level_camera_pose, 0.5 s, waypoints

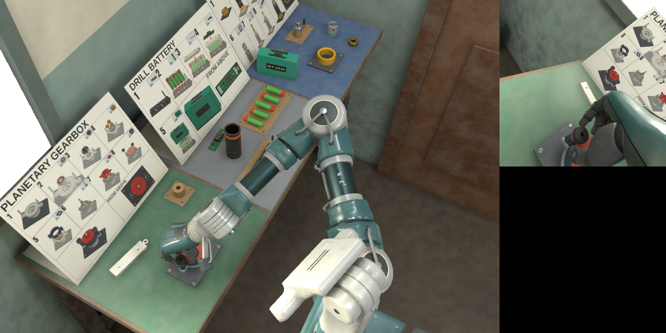R -190 1178 570, 0 100 1, -100 0 6, 19, tips 15 23 124, 15 70 125, 6 43 74, -10 41 66, -22 39 59. Base. Camera 1265, -1 81 59, 100 2 0
R453795393500600501400500506019t500500500i500500500m500500500r500500500l500500500 B500500500

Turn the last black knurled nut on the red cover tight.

R452794393499600500406499467019r500500499 B500499500
